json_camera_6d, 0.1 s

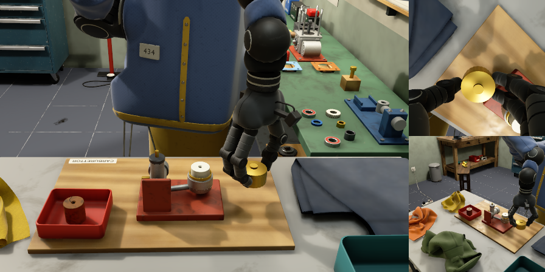R 100 65 852, -3 87 49, -77 29 -57, 46, tips 0 -35 176, 15 34 178, -15 34 177. Camera 563, 3 -87 -49
{"arm": {"position": [0.100, 0.065, 0.852], "rotation": [0.642, 0.392, -0.659, -0.766, 0.295, -0.571], "gripper": 0.046, "thumb": [0.000, -0.035, 0.176], "index": [0.015, 0.034, 0.178], "middle": [-0.015, 0.034, 0.177]}}

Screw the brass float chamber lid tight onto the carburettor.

{"arm": {"position": [0.069, 0.038, 0.835], "rotation": [0.641, 0.395, -0.658, -0.767, 0.295, -0.570], "gripper": 0.031, "thumb": [0.000, -0.013, 0.170], "index": [0.015, 0.016, 0.174], "middle": [-0.015, 0.017, 0.173]}}
